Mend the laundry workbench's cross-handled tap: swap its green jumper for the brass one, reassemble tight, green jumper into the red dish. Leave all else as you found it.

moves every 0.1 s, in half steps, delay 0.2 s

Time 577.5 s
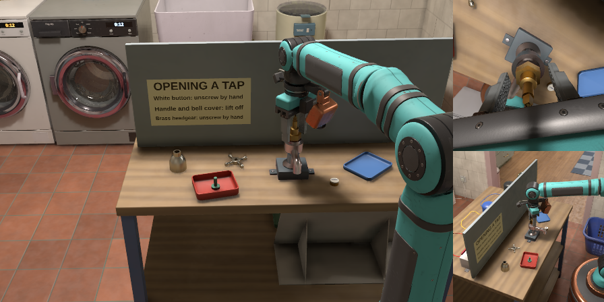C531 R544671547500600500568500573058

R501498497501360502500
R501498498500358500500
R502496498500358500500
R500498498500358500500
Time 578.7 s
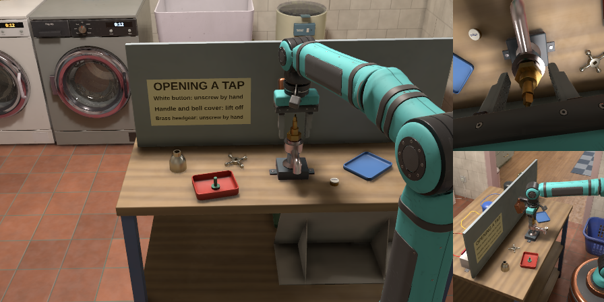C531 R544671547500600500401500485058

R501498498499358502500
R501498498500358503500
R502498499501358502500
R499498498500358500500
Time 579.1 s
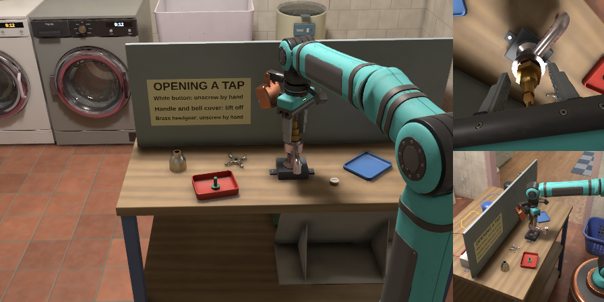C531 R544671547500600500445500417058

R499498498500358500500
R500498498500360500500
R500498498500360500500
R501496498500372500500
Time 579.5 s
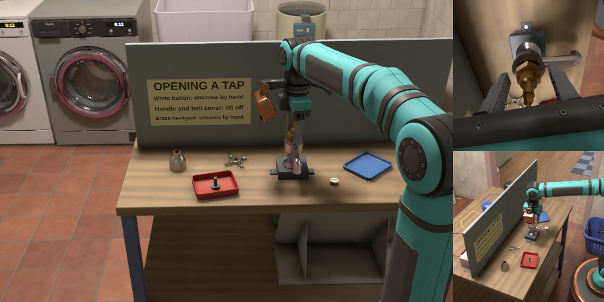C531 R544671547500600500524500403058

R501498498500400500500
R501498499500434500500
hold
hold
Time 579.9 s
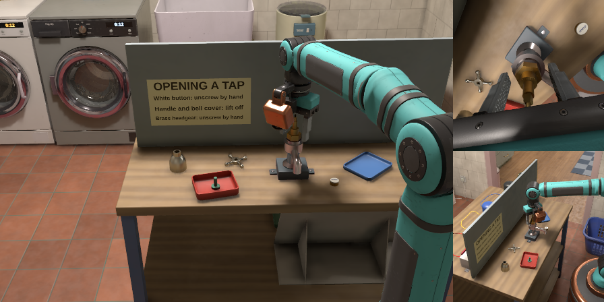C531 R544671547500600500578500437058

hold
R499498498500498500467
hold
R499498498500500500500
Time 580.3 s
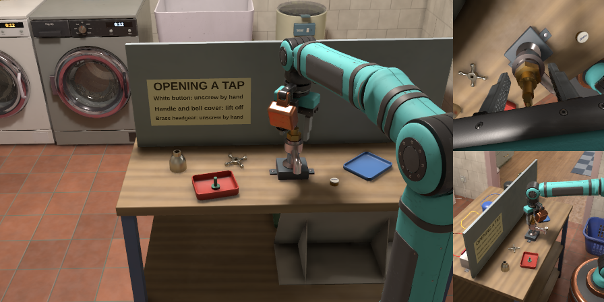C531 R545671547500600500586500449058

hold
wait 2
R501496497500506500500
R501496497500520500500
R501496497500544500500
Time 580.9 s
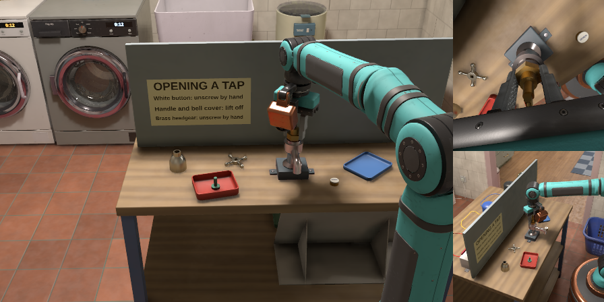C531 R544671547500600500586500449033

R501498497500580500500
R502498499500610500500
R501498499500630500500
R501498498500638500500
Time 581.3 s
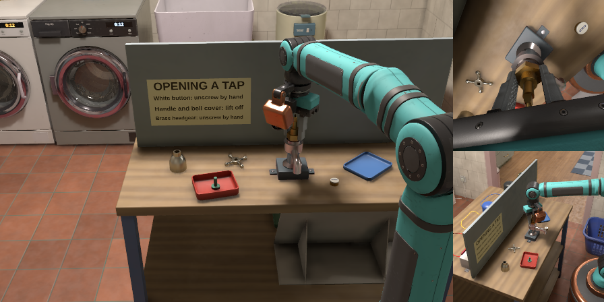C531 R544671547500600500573500431033

R501498498500642500500
R500498498500642500500
R500498498500642500500
R500498498500642500500
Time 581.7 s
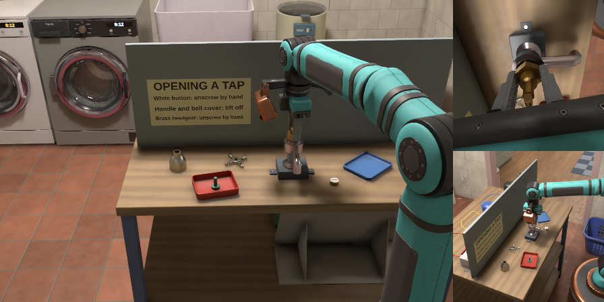C531 R544671546500600500503500400033

R500498500500642500500
R500498500500642500500
R500498500500642500500
R501498498500642500500
